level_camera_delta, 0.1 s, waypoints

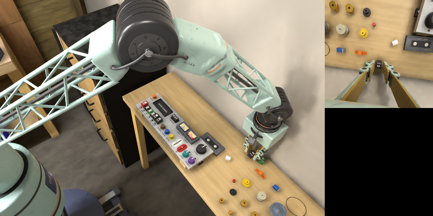R 363 910 497, 10 99 7, -58 0 81, 32. Base. Camera 947, -2 78 63, 100 2 0

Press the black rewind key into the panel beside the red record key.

R500510500500499500500 B500500500
